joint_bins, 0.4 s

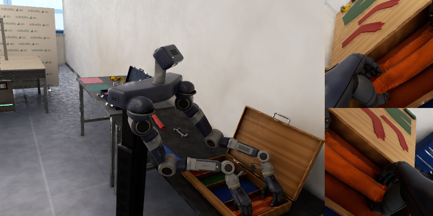R joints -50 36 27 61 -43 -67 55, 564 31 882, 3 4 -100, 93 -37 1, 48, tips 15 15 124, 21 78 125, 4 77 125, -12 79 122, -27 81 109. L joints 23 47 -34 45 48 -57 -38, 654 206 885, -2 -4 -100, -85 53 0, 49, tips 15 -15 124, 21 -78 126, 4 -79 125, -13 -79 122, -28 -81 109. Torso joints 687. Base. Camera 742 -1096 1799, -49 80 -35, 83 55 8

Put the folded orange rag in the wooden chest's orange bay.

127 129 128 130 128 125 127 131 128 128 128 128 128 128 127 129 128 128 128 128 128 128 128 129 128 128 132 127 125 130 129 128 128 128 128 128 128 128 128 128 128 128 128 128 128 128 128 128 128 128
